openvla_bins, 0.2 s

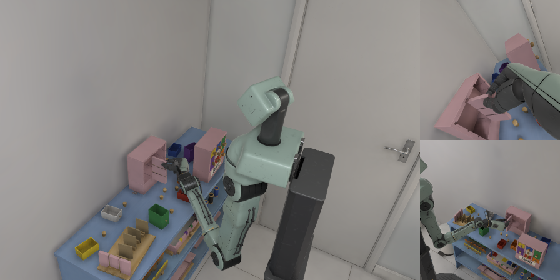R -216 116 1867, -83 -6 56, 53 -41 74, 0, tips 20 45 148, 22 69 150, 8 54 76, -14 52 67. Base. Camera 1375, 8 -82 -57

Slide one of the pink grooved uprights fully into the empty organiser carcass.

124 127 129 128 128 130 0 128 128 128 128 128 128 128 128 128 128 128 128 128 128 128
